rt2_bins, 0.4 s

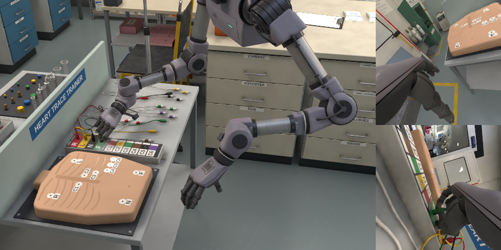R 539 -158 45, 71 9 -70, 28 87 40, 0, tips 8 41 106, 22 56 110, 5 45 62, -12 43 56, -28 40 51. L 332 383 141, 0 0 -100, -100 0 0, 96, tips 15 12 123, 26 -105 124, 5 -106 125, -16 -106 122, -40 -102 103. Base. Camera 736 1254 1044, -32 -77 -56, -92 39 -1

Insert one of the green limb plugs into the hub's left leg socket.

0 130 127 131 128 129 127 255 128 126 129 128 129 130 128 128 128 128 128 128 128 128 128 128 128 128 128 128 128 0 128 128 128 128 128 128 128 128 128 128 128 128 128 128 128 128 128 128
